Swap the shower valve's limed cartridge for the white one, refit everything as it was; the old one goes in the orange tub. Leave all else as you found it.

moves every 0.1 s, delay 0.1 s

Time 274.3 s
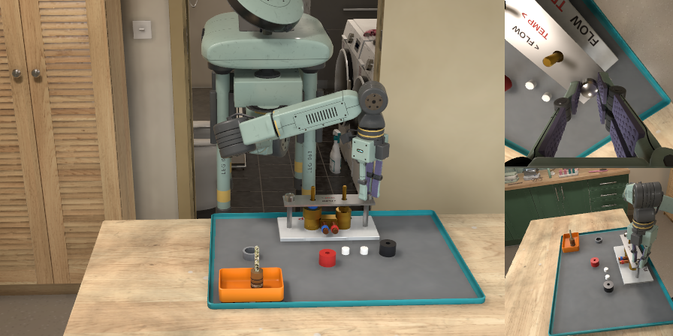C522 R571689673500600500568500573023e487659689

hold
R500500500500504500500
R500500500500523500500
R500500500500544500500
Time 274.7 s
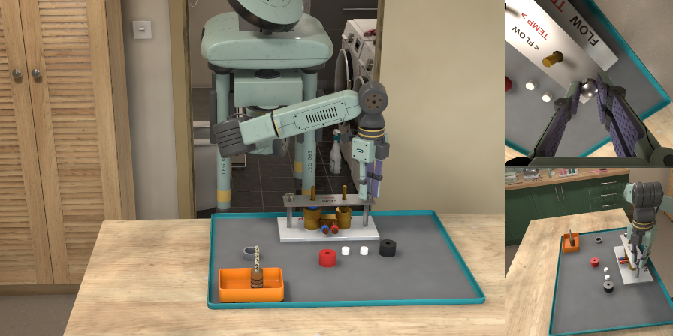C522 R571689673500600500570500571022e487658689

R500500500500552500500
R500500500500554500500e496478511
R500500500500553500500
R500500501500555500500e498491505
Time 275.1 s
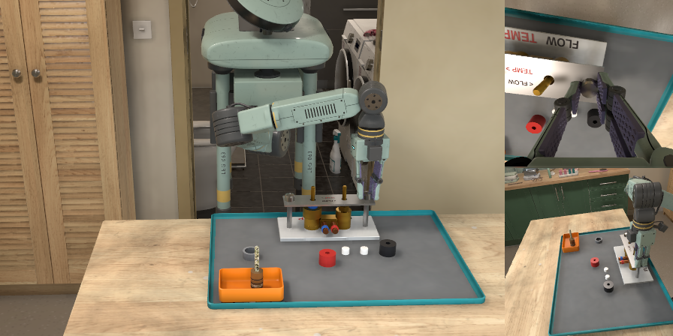C522 R571689673500600500600500496022e485648694

R500500501500554500500e499496502
R500500501500554500500e500500500
R500500500500555500500e500500500
R500500500500554500500e500502499
